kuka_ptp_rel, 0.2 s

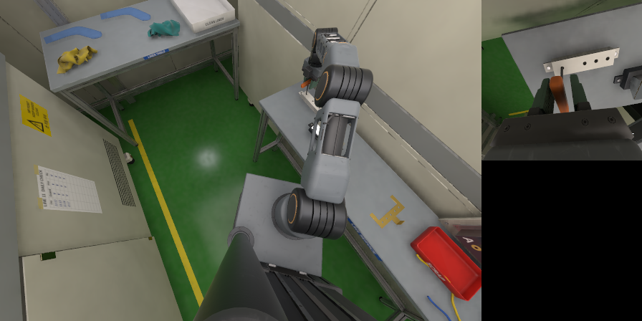R joints -2 58 53 -8 70 51, 668 -8 92, -1 -13 -99, -73 -67 10, 30. Torso joints 516. Base. Camera -5 179 667, 35 8 -93, 22 -98 0

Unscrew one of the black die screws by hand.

PTP_REL {A1 -0.27, A2 -1.80, A3 -0.99, A4 0.14, A5 2.80, A6 -0.13}
